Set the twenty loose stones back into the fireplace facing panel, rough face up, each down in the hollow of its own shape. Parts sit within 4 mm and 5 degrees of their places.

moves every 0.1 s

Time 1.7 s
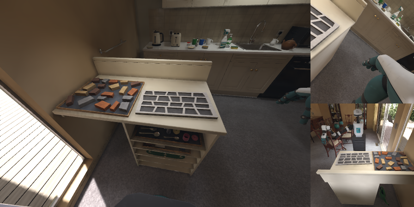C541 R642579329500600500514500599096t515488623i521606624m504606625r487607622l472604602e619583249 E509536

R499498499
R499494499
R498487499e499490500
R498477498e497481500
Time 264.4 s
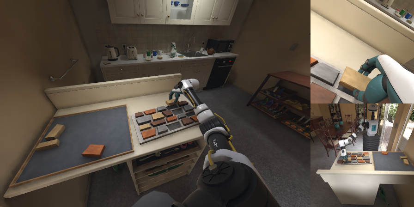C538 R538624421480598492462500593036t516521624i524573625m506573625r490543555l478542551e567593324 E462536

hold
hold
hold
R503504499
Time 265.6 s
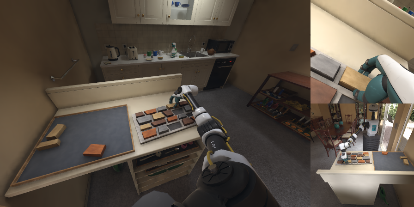C538 R540636422480598492462500593036t516521624i524573625m506573625r490543555l478542551e566596324 E462536

R500505498
R499502498
Rt503535487
R500500498
hold
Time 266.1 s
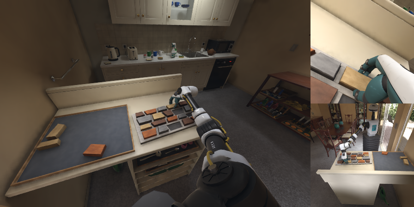C538 R540637423480598493462499593036t516521624i524572625m506572625r490543555l478542551e565596324 E462536

hold
Rt501519496i499491498m500491498
Rt500501500i500500501m500499500
Rt500498500i500502500m500502500
Rt500497499i500505500m500505500
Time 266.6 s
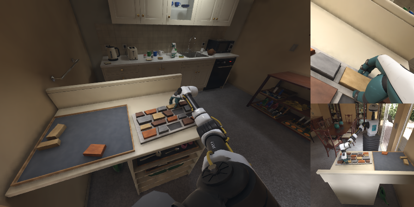C538 R540637423480598493462499593040t515518625i524573626m507573625r490543555l478542551e565596324 E462536

Rt500495499i500506499m500507500r500499502l500499501
R499500498t500496500i500504500m499508501r500496504l500500503
Rt500498500i500501500m499508501r500499505l500499504
Rt500501501m499507502r500499503l501498506
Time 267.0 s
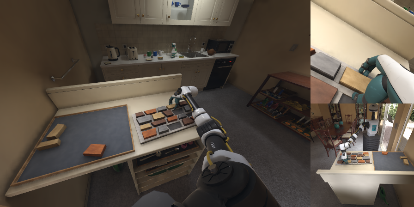C538 R540637422480598493462499593049t515514624i524579625m506577624r490541559l478541553e565596324 E462536

R500497498t500502500m500507502r500500506
R500493499m500507502l500499502
R500487499r500499505l500500502
R500478499m500499500r500500502
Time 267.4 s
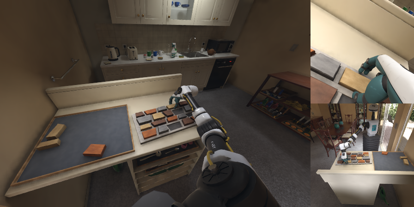C538 R540635422480598492462500593050t515516624i524578625m506584626r490540565l478539558e566596324 E462536

R501474496501499499500t500492500i500507500m500502499
R504474493502496497500l501500501
R510480487503493493500m500502500
R517484480505488488500
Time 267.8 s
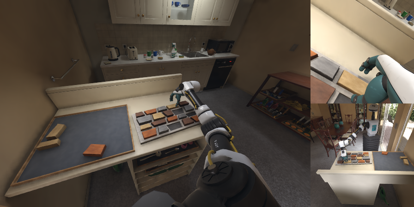C538 R542626420485599494458499591061t515509624i524584625m506586625r490540566l479539559e571592323 E462536

R518489477506487487500
R513493481505489490500
R506497488503493495500
hold
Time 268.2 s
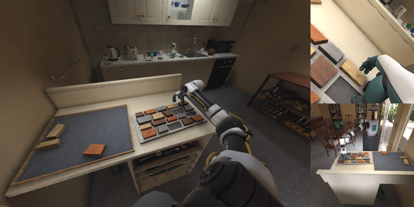C538 R548624414499600500445500584062t515508624i524585625m506585626r490540566l479539559e583586318 E462536

hold
hold
hold
R500498498
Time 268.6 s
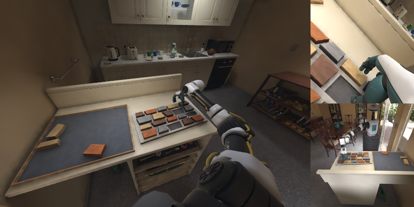C538 R548624414500600500444500583062t515508624i524585625m506585626r490540566l479539559e584586318 E462536

B500500505
B500501513
B501501523
B501501533
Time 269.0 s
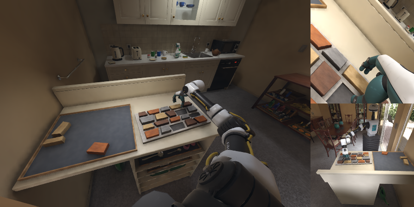C538 R548624414499600500444500583062t515508624i524585625m506585626r490540566l479539559e585586317 E462536

B502501543
B502502551
B502502559
B502502565
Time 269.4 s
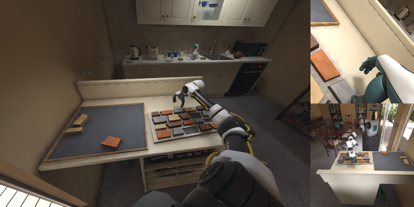C538 R548624414499600500444500583062t515508624i524585625m506585626r490540566l479539559e586586315 E462536

B503503572
B503503577
B503503582
B503503584
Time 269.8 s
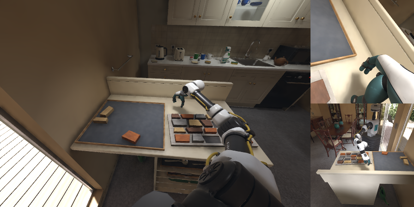C538 R548624414500600500444500583062t515508624i524585625m506585626r490540566l479539559e587586315 E462536

B503503586
B503503587
B503503587
B503503585
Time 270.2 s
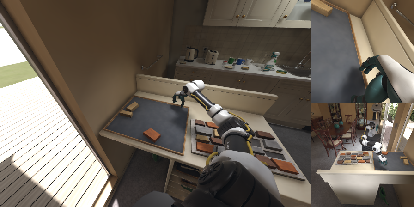C538 R548624414500600500444500583062t515508624i524585625m506585626r490540566l479539559e587586315 E462536

B503503582
B503503577
B502503572
B502503566
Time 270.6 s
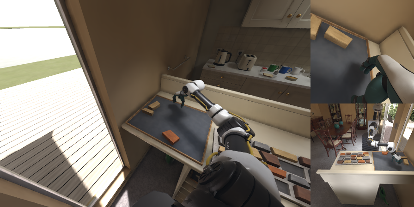C538 R548624414500600500444500583062t515508624i524585625m506585626r490540566l479539559e586586315 E462536

B502502559
B502502551
B501501543
B501501534
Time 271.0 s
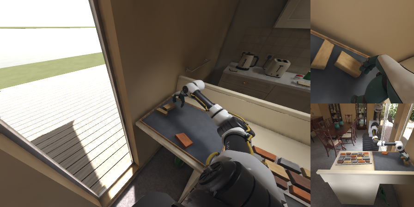C538 R548624414500600500444500583062t515508624i524585625m506585626r490540566l479539559e585586316 E462536

B501501524
B501501514
hold
hold
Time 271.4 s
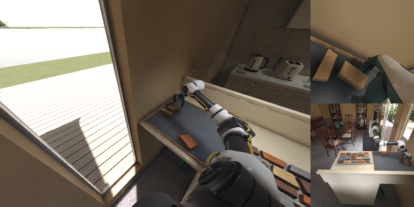C538 R548624414500600500444500583062t515508624i524585625m506585626r490540566l479539559e584586317 E462536

hold
R497500501
R493502505
R488503509500501500500
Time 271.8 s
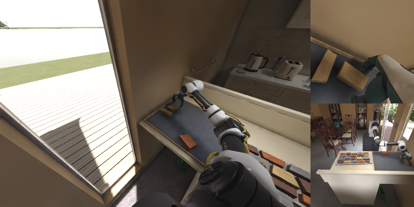C538 R546625416499600500444500583062t515508624i524585625m506585626r490540566l479539559e581588319 E462536

R487503512
R488502510
R490501507
R495506503
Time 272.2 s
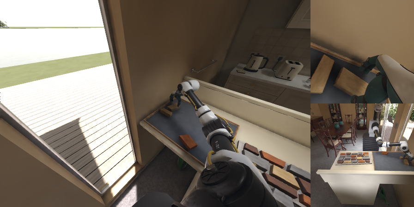C538 R542627420499600500445500584062t515508624i524585625m506585626r490540566l479539559e571593322 E462536

R498513500
R500518498
R500517498
R500514498
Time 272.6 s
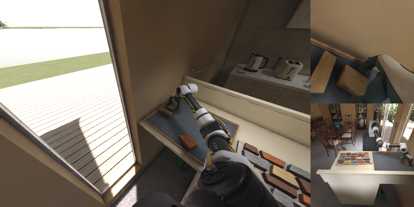C538 R542634420499600500445500584062t515508624i524585625m506585626r490540566l479539559e569596322 E462536

R500510499
R500505498
hold
R500498498
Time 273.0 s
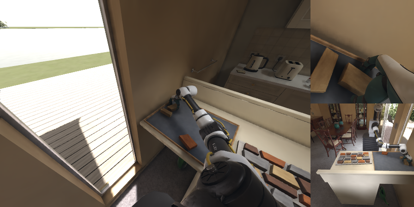C538 R542636420500600500445500584062t515508624i524585625m506585626r490540566l479539559e568597321 E462536

hold
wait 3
R499497499
hold
R499498498
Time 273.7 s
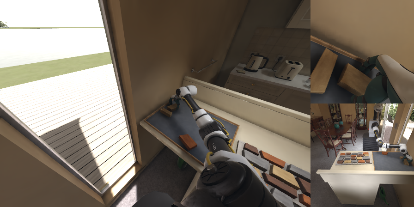C538 R542636420500600500445500584062t515508624i524585625m506585626r490540566l479539559e568597322 E462536

hold
hold
hold
Rt500514500i499488500m500488500
hold
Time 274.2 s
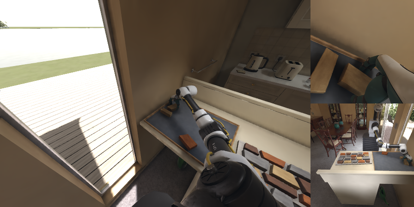C538 R542636420500600500445500584058t515510624i524583625m506583626r490540566l479539559e568597322 E462536

Rt500513500i500488500m500488500
Rt500509498i500497499m500497498r500500499
Rt502527494i499490498m500490496r500500497l500500498
Rt504542486i498482496m500483493
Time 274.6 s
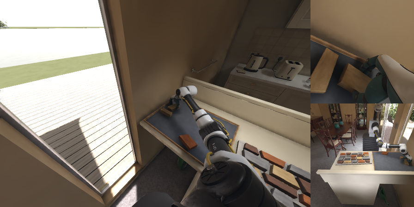C538 R542636420500600500445500584045t515517624i524578625m506578625r490540564l479540558e568597322 E462536

R499495499t504542485i498480495m499481493r500500497l501500497
R499491499t505544483i498476494m499477492r500500497
R499482499m499476492l501501498
R500472498r500500497l500500498
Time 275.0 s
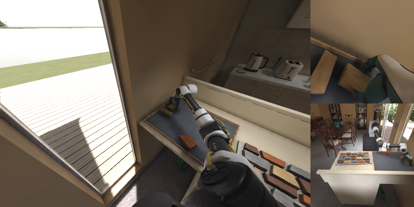C538 R542633420500600500445500584044t515518624i524577625m506577625r490540561l479540556e568597322 E462536

R493469490501503499500t504541485m499478493l500500498
R480475475501508499500t503539486i498478495m499479493r500500497l500500498
R467483462500512500500t503535489i498481496m500481495l500501498
R461487456500513500500t503533490i498482496m500483495r500501498l500501498
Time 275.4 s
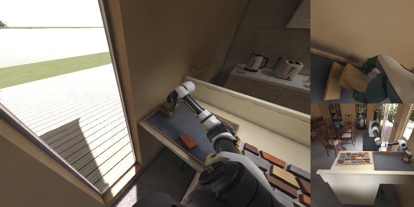C538 R533625410500600500455500589044t515518624i524577625m506577625r490540558l479540553e575596318 E462536

R465490461500512500500t503532491i498482497l500501498
R479494476t502530491i498483497m499483495r499501499
Rt502530492m499484496r499501499l500501499
hold
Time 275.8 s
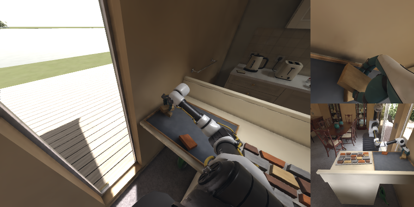C538 R527624402501600500463500593045t515518624i524577625m506577626r490541557l478542551e578599314 E462536

Rt502532491m500483495r500501499
hold
B499501497
B498502490
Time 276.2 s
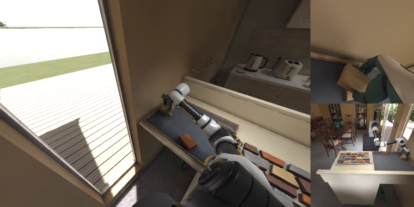C538 R526624402500600500462500593045t515518624i524577625m506577626r490542556l478542551e577599314 E462536

R499497498500501500500t503533490i498482496r500501499 B496503479
B494505469
B493507459
B491508451
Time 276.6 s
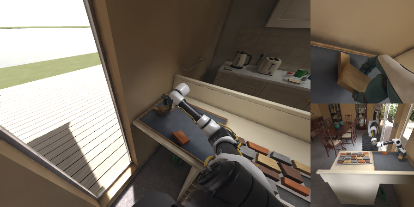C538 R526624402500600500463500593045t516518624i523577625m506577626r490543556l478542551e575599316 E462536

B490509442
B488510436
B487512429
B486513423
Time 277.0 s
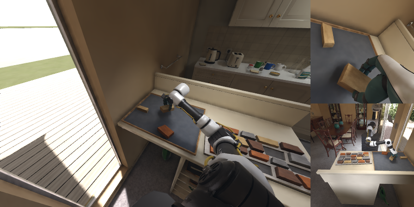C538 R526624402500600500463500593045t515518624i523577625m506577626r490543556l478542551e574599317 E462536

B486514419
B486514417
B485514415
B485514413
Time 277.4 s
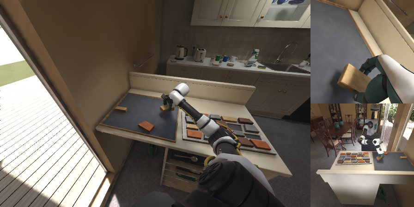C538 R526624402500600500463500593045t515518624i523577625m506577626r490543556l478542551e574599318 E462536

B485514413
B485514416
B485514418
B486514422
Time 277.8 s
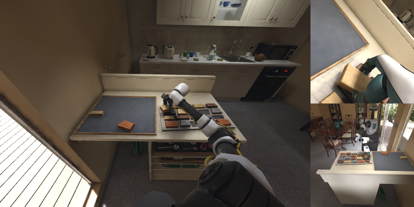C538 R526624402500600500463500593045t515518624i523577625m506577626r490543556l478542551e574599318 E462536

B487512427
R499497499 B488511433
B489510440
B491509448
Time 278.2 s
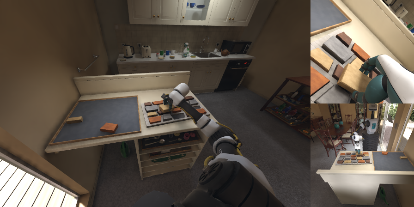C538 R526624402500600500463500593045t515518624i523577625m506577626r490543556l478542551e575599317 E462536

B492507456
B494505465
Rt502534490 B495504475
B497502485
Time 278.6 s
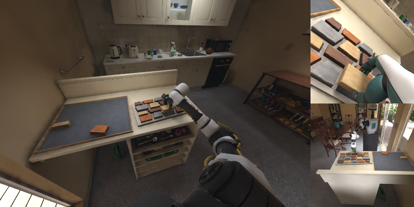C538 R526624403500600500463500593045t515518624i523577625m506577626r490543556l478542551e576599315 E462536

hold
hold
hold
hold
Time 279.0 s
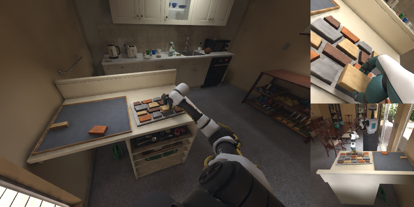C538 R526624402500600500463500593045t515518624i523577625m506577626r490543556l478542551e577599314 E462536

hold
hold
hold
hold
R503501500
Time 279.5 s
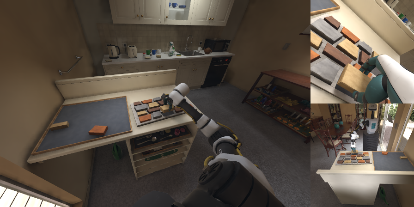C538 R526624402500600500463500593045t515518624i523577625m506577626r490543556l478542551e577599315 E462536

R505506502
R505512502
R503515500
R501514499
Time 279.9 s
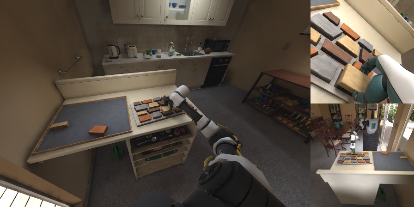C538 R528629403500600500463500593045t515518624i523577625m506577626r490543556l478542551e577601313 E462536

R500511499
R499508499
R499507498
R500506498
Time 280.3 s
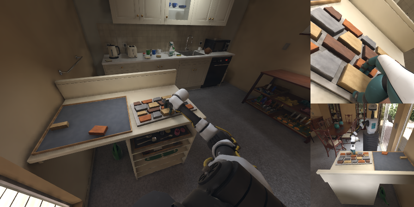C538 R528634403500600500463500593045t515518624i523577625m506577626r490543556l478542551e576603312 E462536

R500505498
hold
hold
R500500499t502526494i499487498m499487497
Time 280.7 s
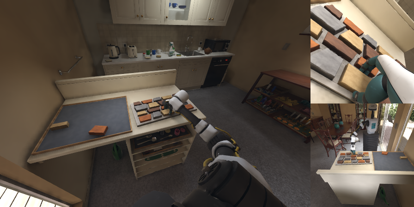C538 R528636404500600501463499593045t515517624i523577625m506577626r490543556l478542551e576604312 E462536

Rt501509499i500496500m500495499
Rt500499500i500501500m500501500
Rt500497500i500503500m500503500
Rt500496500i500505500m500505500
Rt500494500i500507500m500507500r500498504l501498502
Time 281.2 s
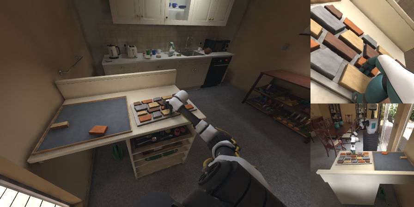C538 R528636404500600501463499593050t515514625i524580625m506578625r490543556l478542551e576604312 E462536

Rt500496500i500503500m500508500r500499504l500499503
Rt500499500i500499500m500508500r500498507l501498506
R499499500m500508500r500499505l500500504
R499495500m500509500r500500504
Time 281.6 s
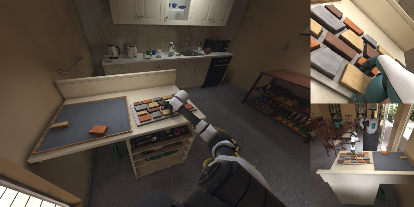C538 R528636404500600501463500593055t515511625i524582626m507580625r490540562l479540556e576604312 E462536

R499490500500500500500t500501500r500500502l500500502
R499481501m499508501r500500502
R498476499500499500500t500494500i500507500m499512500r500500502
R492475494500491500500t500482500i500519500m500517500r500500502l500500501
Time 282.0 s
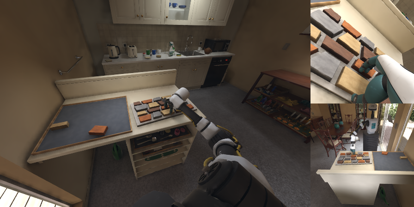C538 R528630404500600501463500593061t515511625i524583626m506591625r490540565l478540558e577601313 E462536

R486480488500483500500t500478499i500519500m500515500
R482485486500478500500
R483489487500478500500i500506499m500502500l501499501
R488493491500485501500i500503499
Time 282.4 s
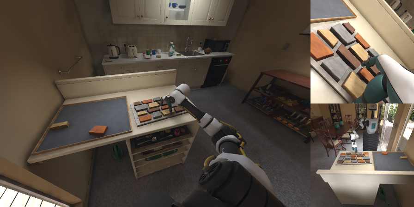C538 R522624399500600501440500580096t515490624i524602625m506605625r490540566l478540559e580596315 E462536

hold
hold
hold
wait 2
R500499499
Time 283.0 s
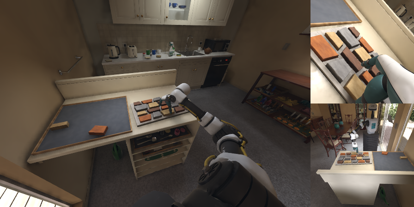C538 R521624398499600501436499577096t515489623i524602625m506605625r490540566l479539560e580595315 E462536

hold
hold
hold
B500500503
B499501511
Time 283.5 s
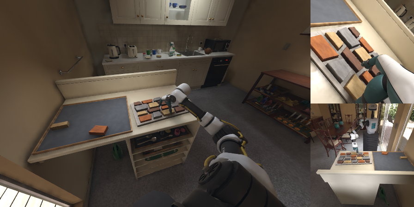C538 R521624398499600501436499577096t515489623i524602626m506605625r490540566l479539560e581595315 E462536

B497502524
B495503538
B494503550
B493504560
